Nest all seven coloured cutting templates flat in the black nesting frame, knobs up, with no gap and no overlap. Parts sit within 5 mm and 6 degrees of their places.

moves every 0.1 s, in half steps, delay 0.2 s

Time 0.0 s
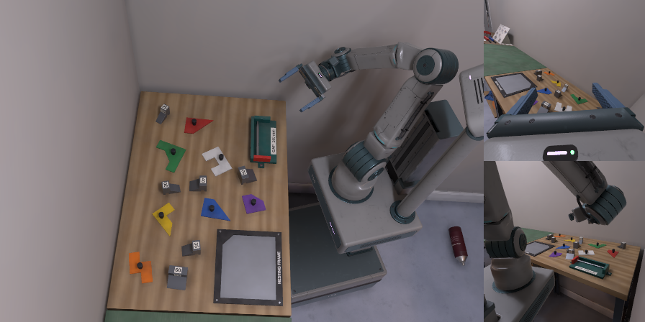C560 R565820493421512440440465572110e658758477

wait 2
R496500500501502497500
R490502504503504493500e495496491
R482504504505506490500e493494488
R475506508509508488500e488492484
R468508513509510485500e479486478
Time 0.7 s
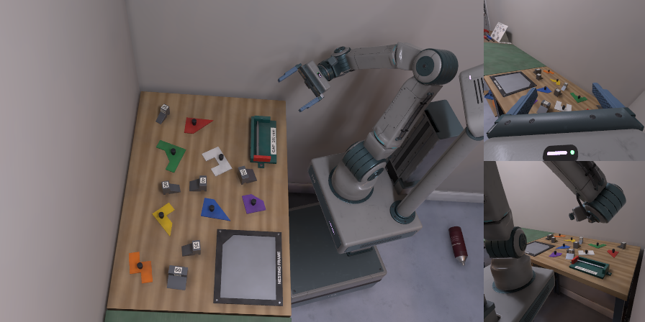C560 R563820493420516442440466572110e657757476

R462508514512514481500e476484472
R454510516513518478500e470482467
R449510520515522475500e465480463
R442512524515524475500e460482461
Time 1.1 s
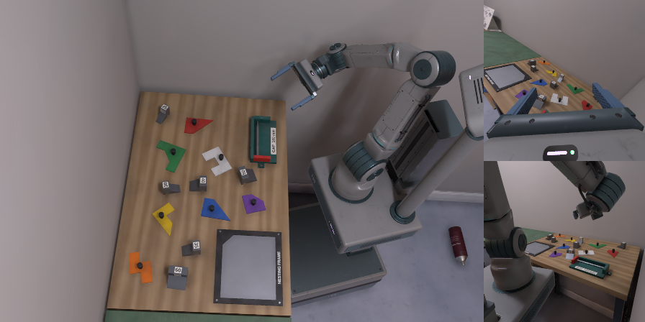C560 R557821496419529449442467575110e654755472

R438514529517528473500e454482460
R433518529517532473500e446484458
R430518531517536473500e442484458
R425520531516538476500e436486460
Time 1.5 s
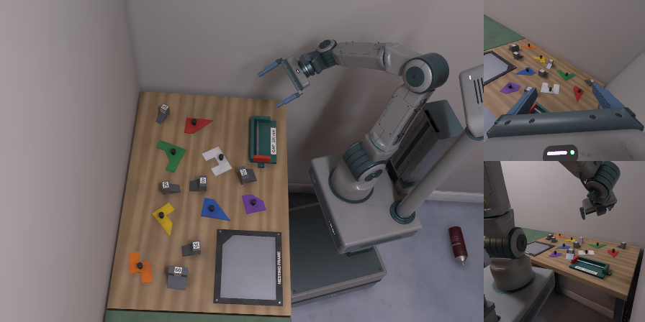C560 R545824501418548468450469581110e645752465

R424522532517540478500e430490463
R420524530517542482500e428494467
R421530527517544485500
R420534523514544489500
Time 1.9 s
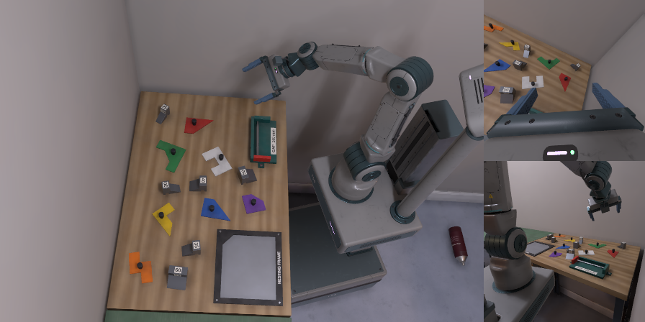C560 R529828507423564496468467589110e632749456

R420540518514544492500e414508482
R421546513511544495500e414512489
R426552510510546501500e413518499
R428556502508544505500e412522502
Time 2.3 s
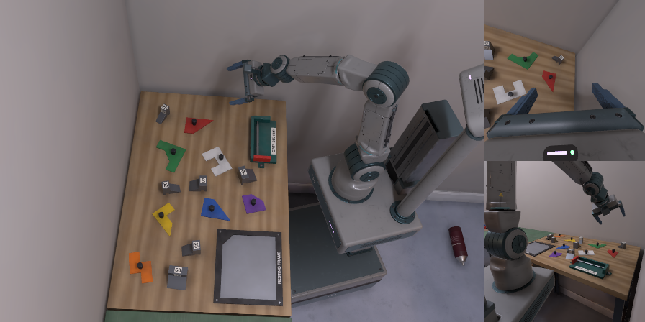C560 R513835511431568524492460591110e615749451

R436560495505542509500e415526510
R442562489502540511500e419530517
R448562485499540514500e423534524
R458566481498538515500e428538528
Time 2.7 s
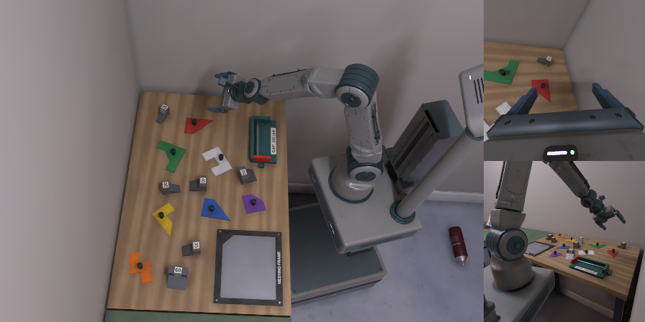C560 R499847511439564547522457588110e597754451

R467564476497538518500e434538533
R474560473495536519500e439540538
R481554472494536520500e445540541
R487550471491534520500e452540541
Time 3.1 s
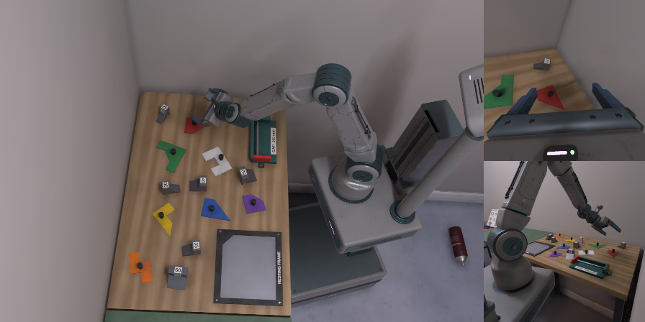C560 R490861506448559562553465577110e579763459

R492542472491534520500e458540542
R498534473491532520500e464538541
R502528476491530520500e470536539
R504524476492528517500e475534539
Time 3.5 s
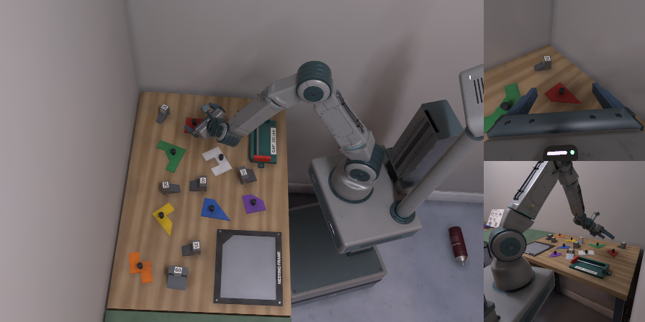C560 R488870501455557569572476566110e572769465

R506518480493526516500e478532537
R507512481492524514500e483530534
R507508484494522513500e487526529
R507506489495518510500e490522525
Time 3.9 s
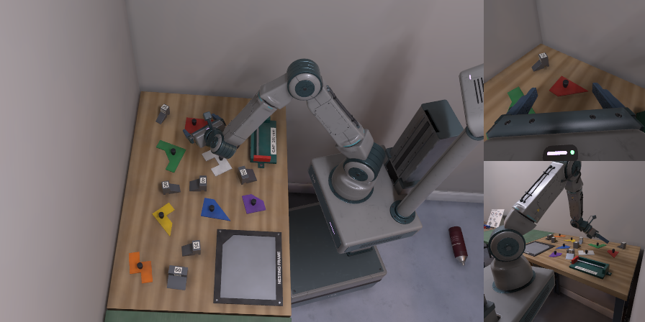C560 R489874497462556574585490551110e566776473

R506504491496514509500e492518521
R505502492495512508500e496512516
R504502495498508504500e496510509
R501500497499504503500
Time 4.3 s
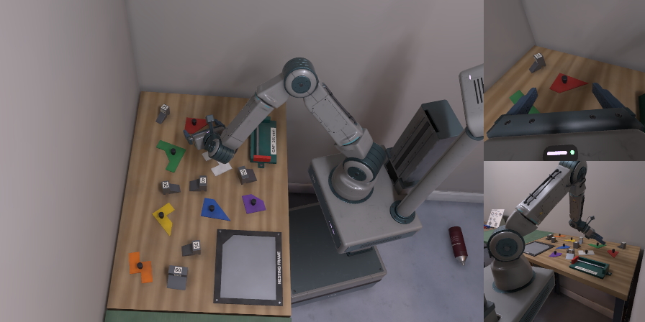C560 R490875494468556576591498540110e564781479

hold
R500498500500500500500
hold
hold
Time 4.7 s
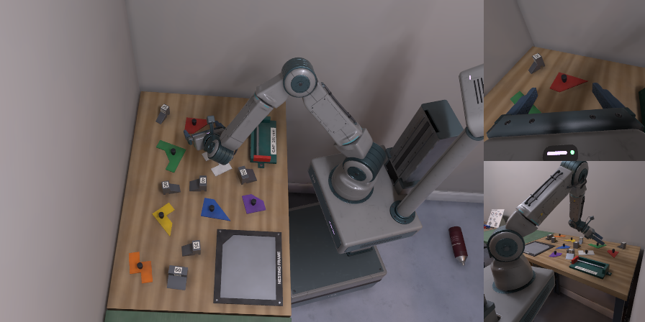C560 R490875494469556576593500538110e564782480

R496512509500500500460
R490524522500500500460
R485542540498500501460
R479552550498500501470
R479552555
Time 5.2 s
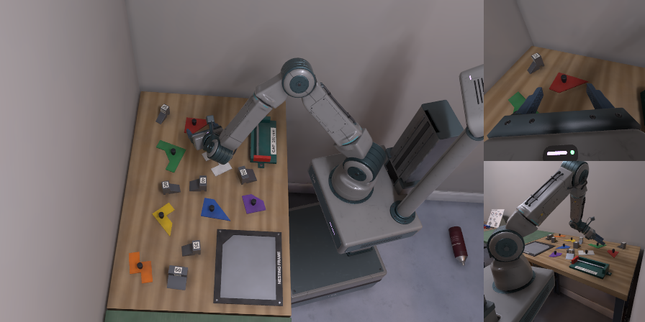C560 R489877496469556576593500538072e563783481

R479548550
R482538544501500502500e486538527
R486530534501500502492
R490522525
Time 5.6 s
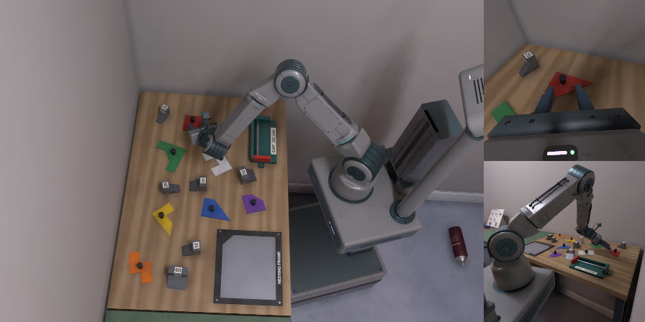C560 R485887506469557576593501537042e559791485

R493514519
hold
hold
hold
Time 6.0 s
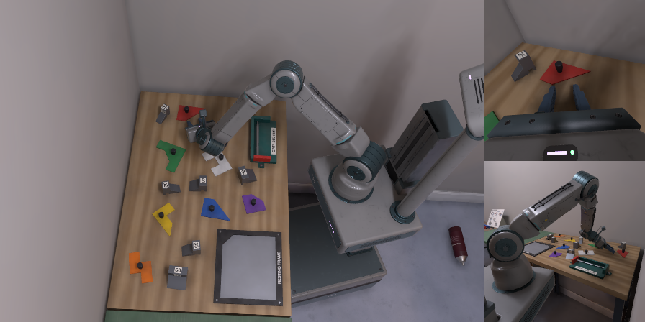C560 R483892512469556577593501537034e557796489

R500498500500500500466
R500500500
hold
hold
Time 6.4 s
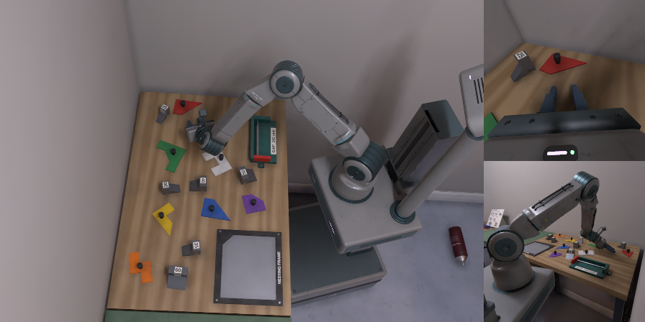C560 R483892513469556577593501537000e557796489

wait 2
R491494512500502500540
R481488526500504500540
R470486547500508500540
R463486558498508501500
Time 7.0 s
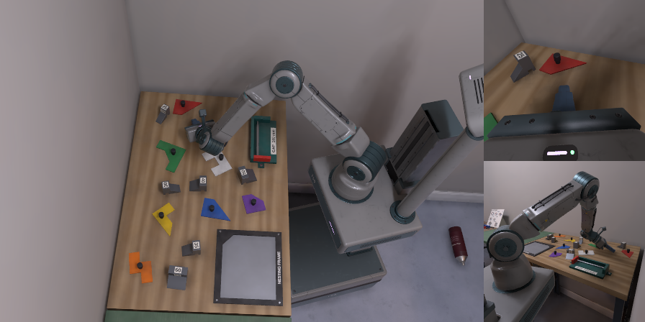C560 R482892513469556577593501537003e557796489

R462492565498510501500
R466500563500510500500
R473510552
R480514540501504502492
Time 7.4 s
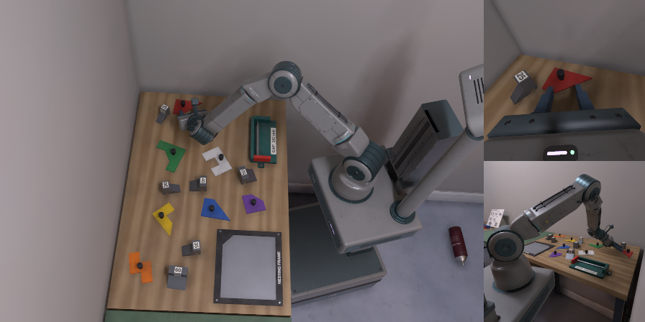C560 R476889524473557578595502531043e557800491

R490512530
R494510520
R496506509
hold
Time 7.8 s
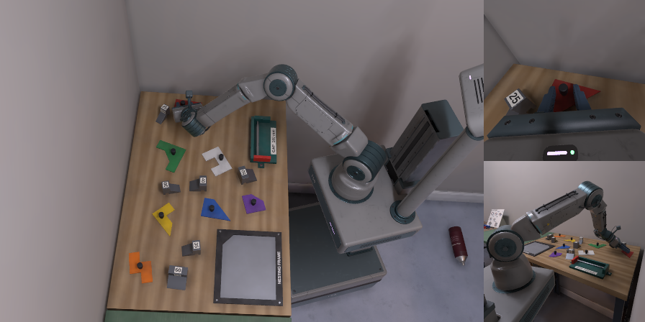C560 R471892533476556579596502528035e554806493

hold
R500500500500500500466
hold
hold
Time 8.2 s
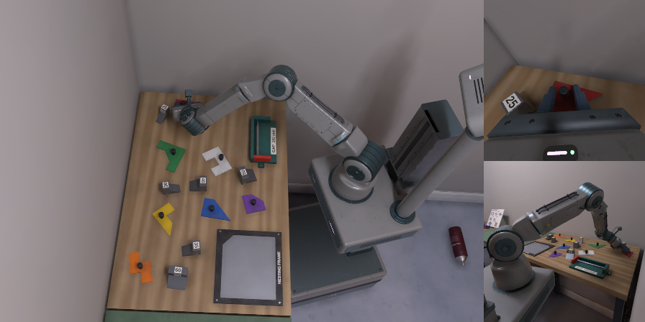C560 R471893535476556579596502528035e554807493

hold
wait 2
R499478498
R499456494500498500500
R496434474500488500500e527452498
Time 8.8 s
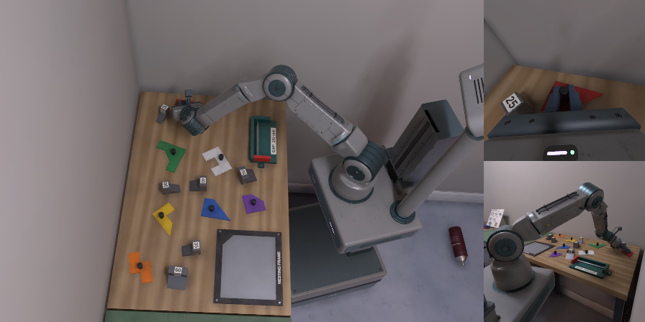C560 R471893535476556579596502528017e554807493

R496428451500478500500
R493442427500470500500
R492466411499464498500
R493488404499460498500
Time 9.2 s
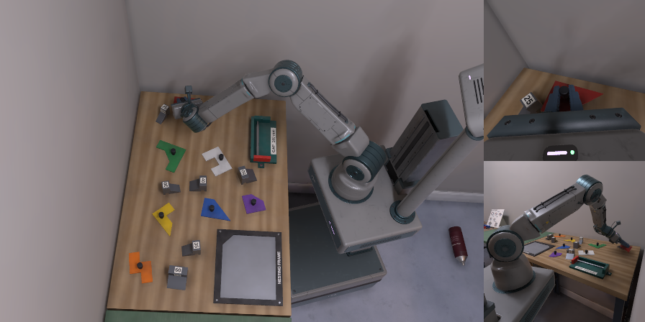C560 R470882530470556577594502535017e559798493

R496496404500460500500
R497498403500460500500e516474492
R500500404498460501500
R504500406497460499500
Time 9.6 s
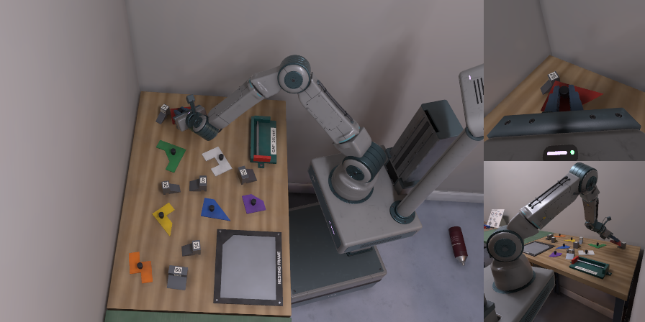C560 R469877511451556567581501558017e563789488

R505500405499460498500
R507500404500460500500
R509500403500460500500
R513500406500460500500
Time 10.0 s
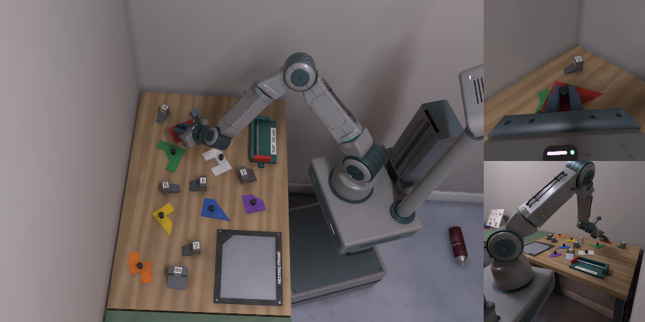C560 R469877491435557550562501579017e566784487

R514500405500460500500
R518500407498460501500
R520498406497460499500
R523498407499458498500e509498511
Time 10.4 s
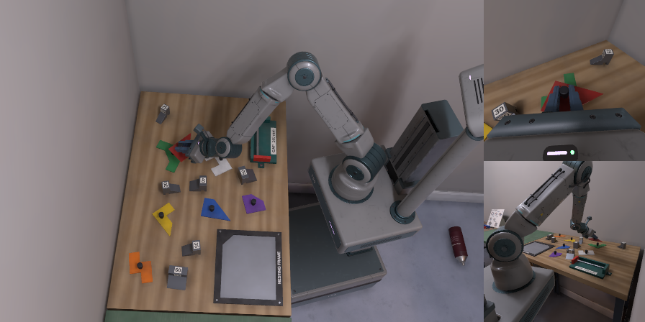C560 R472877469422556528534500594017e568781486

R524500405500458500500
R526500409500460500500
R529500410498460501500
R531498409500460500500
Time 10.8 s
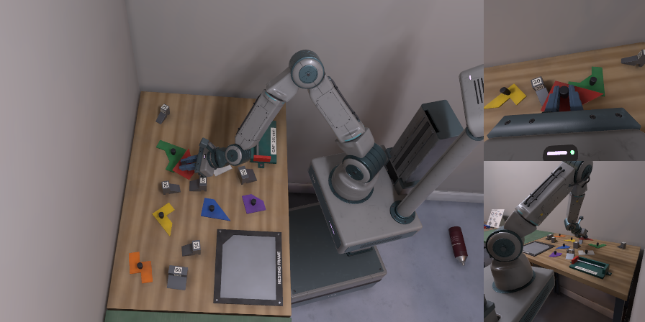C560 R476877453418557508510500600017e570780487

R535500411500460500500
R536500413499460498500
R538500413497460499500
R541498417498458501500
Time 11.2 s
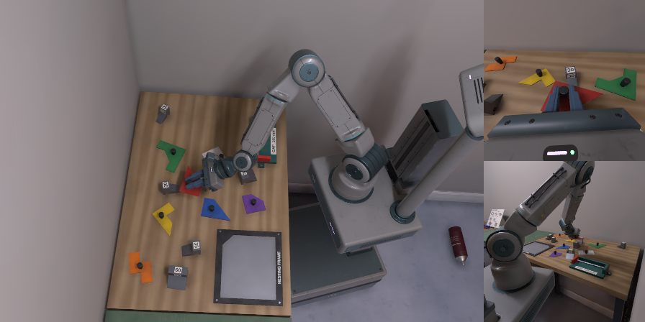C560 R483877432420557482478500598017e570781489

R543498417500458500500
R543498417500460500500
R546500418500460500500
R548500421500460500500
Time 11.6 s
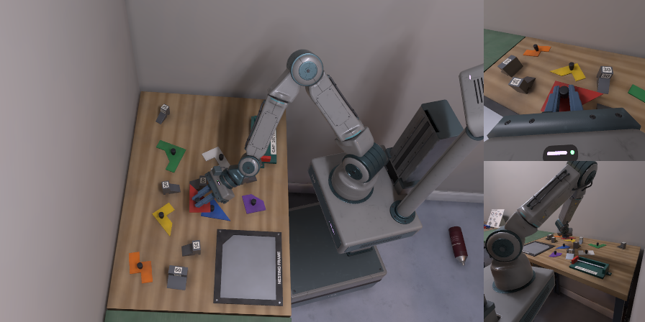C560 R490877417427557463455500589017e569783491

R549498423500460500500
R550498425497460499500
R551500427497458499500
R553500430500458500500
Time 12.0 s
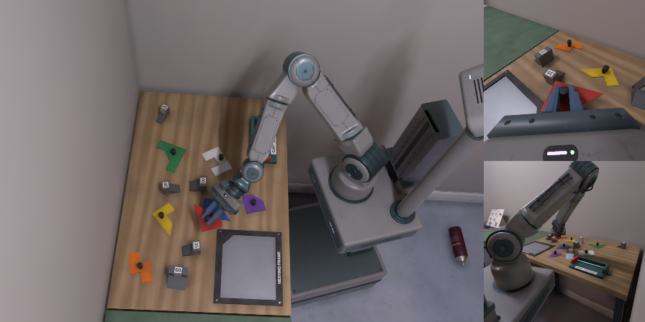C560 R499877401440557444432499573017e567786491

R556498431500460500500
R557498432500460500500
R559498436500460500500
R559500439500460500500
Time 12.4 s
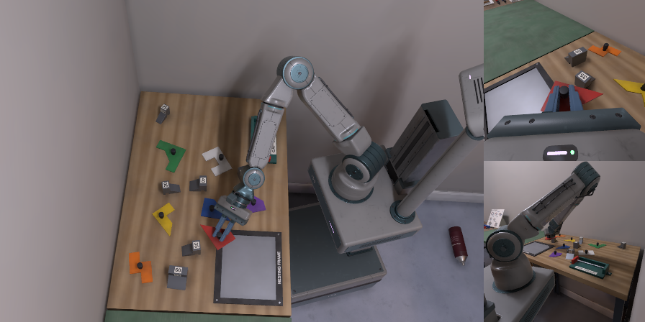C560 R510877386458557430414500551017e563791491

R561500439500460500500
R561498442497460499500
R562498444497460499500
R561500446500460500500
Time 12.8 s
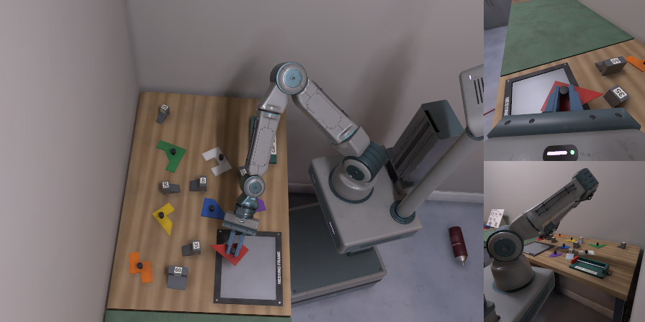C560 R522877373479557421403499525017e558795488

R562500448500458500500e471526471
R563500450500458500500e470530469
R563500454500460500500e469532468
R563506457500462500500e468530463
